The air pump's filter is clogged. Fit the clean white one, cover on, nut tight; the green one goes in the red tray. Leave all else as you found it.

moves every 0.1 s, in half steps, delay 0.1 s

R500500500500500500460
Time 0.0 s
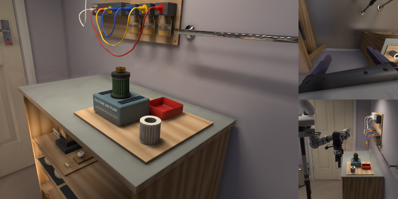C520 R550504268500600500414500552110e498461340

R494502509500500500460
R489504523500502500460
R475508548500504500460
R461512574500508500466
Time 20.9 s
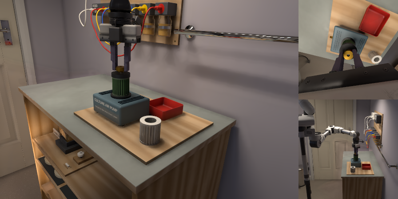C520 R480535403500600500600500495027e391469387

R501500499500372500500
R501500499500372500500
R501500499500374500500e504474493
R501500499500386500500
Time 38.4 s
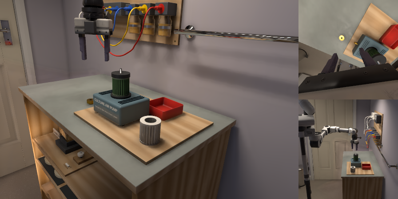C520 R460530420500600501599500485080e379471382

R583496430500534500500
R574500436499530499500
R564502446499526499500
R541510464499518499500
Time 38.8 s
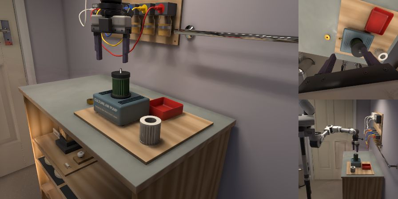C520 R476529406500600500593500462080e389471386

R521514481500512500500
R506512494
R504504499500502500500
hold
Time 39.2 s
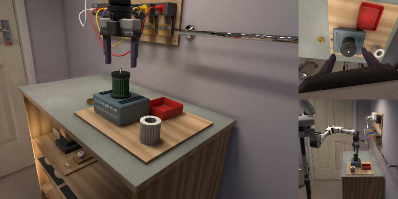C520 R480531402500600500590500456080e391471387

R500500500
hold
hold
hold
R500514500e500514503
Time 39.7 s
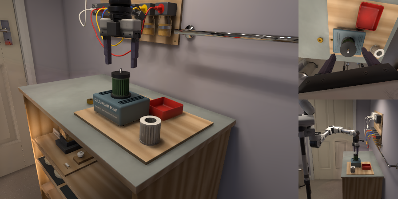C520 R480531402500600500589500455080e391471387

R500528500
R500538500
R499534501
R500522500
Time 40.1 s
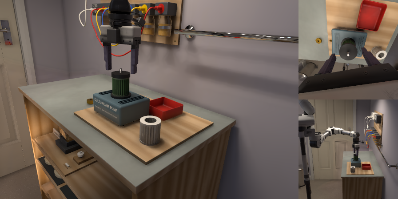C520 R480538403500600500590500455080e391475388

hold
R500500500
R500500500500500500460
R500500500500500500460
R500500500500500500460
hold
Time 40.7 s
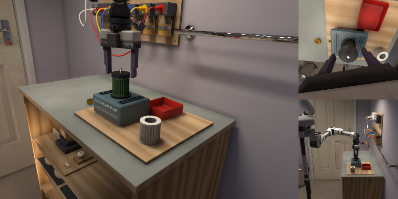C520 R480539403500600500590500455079e391476388

R500498500500500500460
R500500500500500500460
R500500500500500500490
R500500500500500500490
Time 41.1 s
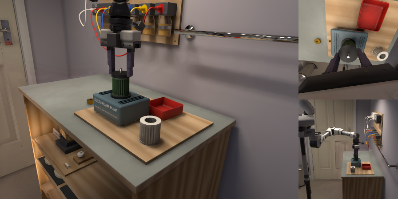C520 R480539403500600500590500455053e391476388

R500500500500500500490
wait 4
R500484500
R500468500
R501446499
R508436494
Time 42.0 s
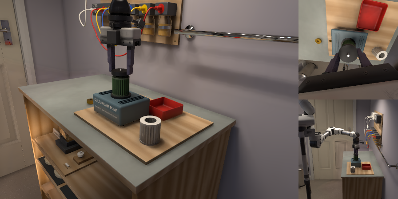C520 R480534403500600500590500455053e391473387

R529448481
R551472465
R574490450
R588498441
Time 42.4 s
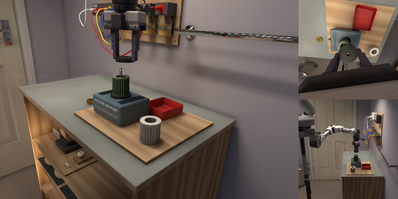C520 R487526398500600500590500455053e399468389

R595504434
R595510434
R591526438
R583546444e588524507
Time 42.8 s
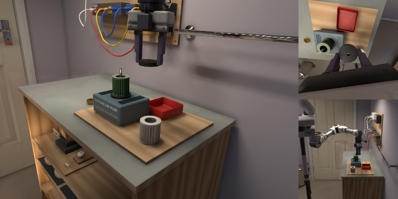C520 R506527385500600500590500455053e418467391

R565574457
R546596470
R522610486
R507612493
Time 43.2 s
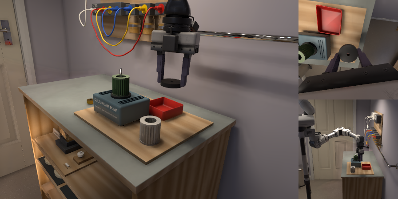C520 R518543377500600500590500455053e430476393

R499608499
R499600499
R500576500
R500554500
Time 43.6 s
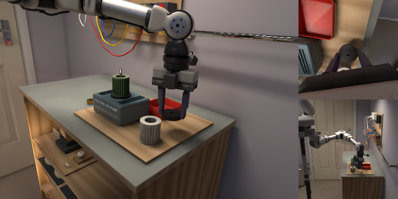C520 R519564377500600500590500456053e432486394

R500534500
R500526500500500500527
R501514501
R500506500
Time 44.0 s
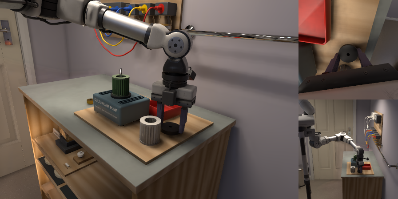C520 R519571377500600500590500455053e433489394

hold
hold
hold
hold
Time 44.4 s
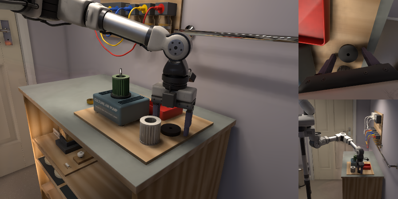C520 R519571377500600500590500455080e433489394

hold
R500486500
R500468500500502500500
R500440500500506500500
R501416501500512500500
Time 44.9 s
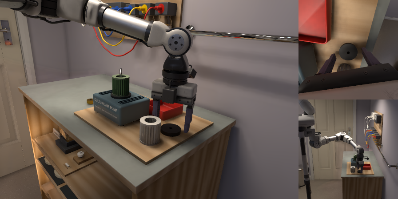C520 R519565377500600500589500454080e432486394

R501396501500516500500
R499390501500520500500e487454496
R487390507500522500500
R472398517500524500500
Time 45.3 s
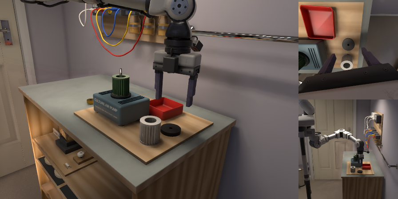C520 R518544377500600500582500443080e429476393

R449416535499524501500
R431436547499526501500
R417462559499524501500
R412482562500522500500
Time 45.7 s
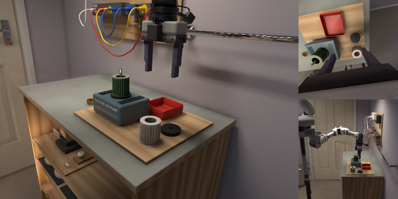C520 R505530386500600500571500429080e415470392

R407494563500520500500
R407498563501520501500
R414500556501518501500
R428502547500516500500
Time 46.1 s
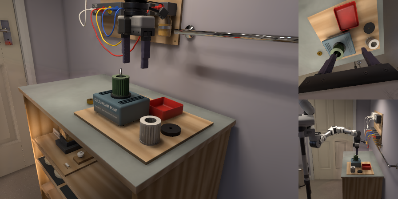C520 R487529398500600500560500420080e397472389

R454510533500512500500
R475514520500508500500
R490512507
hold
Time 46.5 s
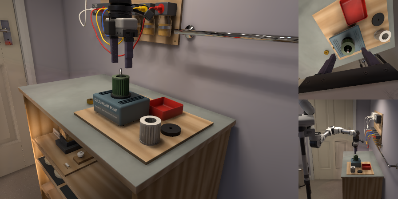C520 R480531403501600500555500417080e391474387

hold
hold
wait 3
R500512500
R501526499
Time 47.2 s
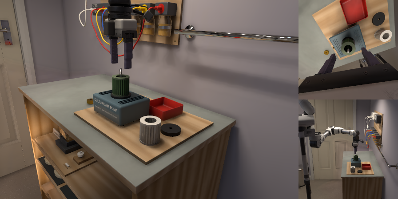C520 R480532403501600500555500417080e391474387

R501546499
R500556500e504536507
R500550500e503532506
R501538499
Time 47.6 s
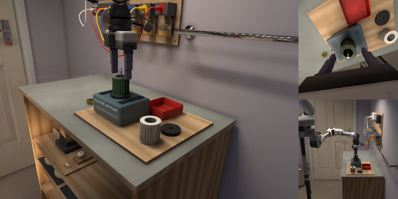C520 R480542402500600500555500417080e391480388

R500518500
R500508500
R500500500
R500500500500500500494
hold
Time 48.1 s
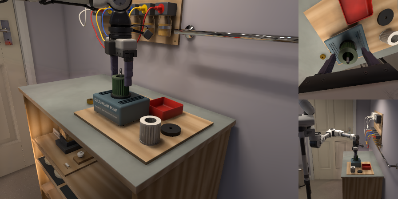C520 R481544402501600500555500417080e391481389

hold
hold
hold
R500500500499500501494
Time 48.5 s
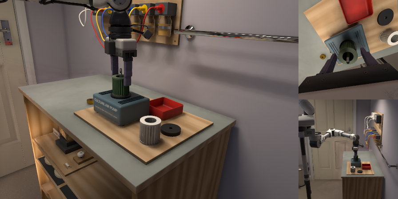C520 R481544402501600500555500417074e391481388

hold
R500500500500500500494
hold
R500500500500500500494
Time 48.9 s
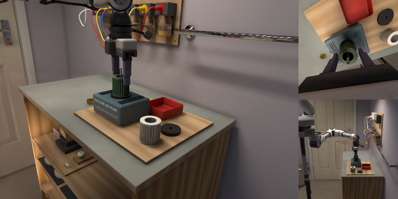C520 R480544402500600500555500417062e391481389

hold
R500500500500500500494
hold
R500500500500500500494
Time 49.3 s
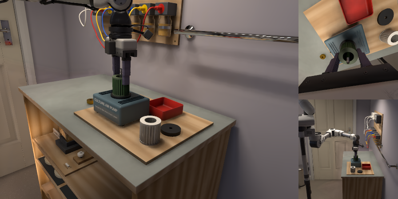C520 R480544402500600500555500417052e391481389

hold
R501500499500500500494
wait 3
R500484500
R500464500
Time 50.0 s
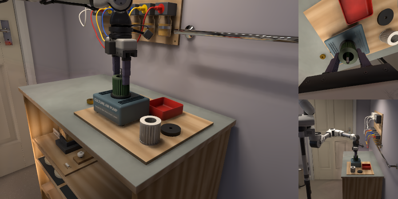C520 R481544402500600500555500417052e391480389

R500432500
R499406501
R501394501
R507402501500502500500
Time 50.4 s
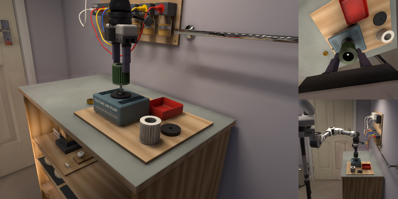C520 R481529402500600500555500417052e391472387

R528430505500506500500
R552460509500512500500
R584486515501518501500
R606500517501522501500
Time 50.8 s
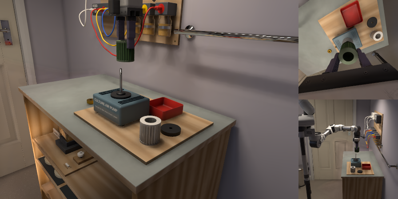C520 R488516404500600500550500414052e401467389

R616514518500526500500
R612530517500530500500
R592560515501532499500
R568588511501532499500
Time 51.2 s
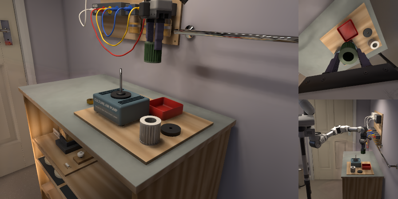C520 R510520407499600499533500406052e423471392

R535608507501530499500
R514618503501528499500
R501616501501524499500
R500608500500520500500
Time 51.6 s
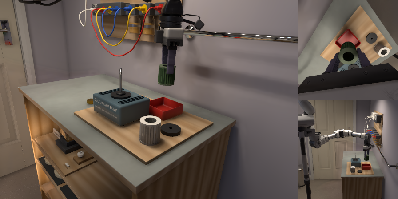C520 R517542408500600500513500401052e427483394

R499588499500512500500
R499568499
R499546501
R500530500500500500526
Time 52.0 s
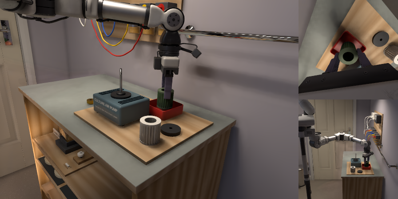C520 R517558408500600500506500400052e428490394

R500516500
hold
hold
hold
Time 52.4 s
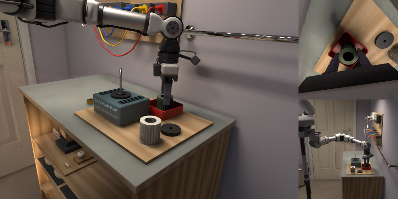C520 R517561408500600500506500400063e428491394

hold
hold
hold
R500486500
R500466500
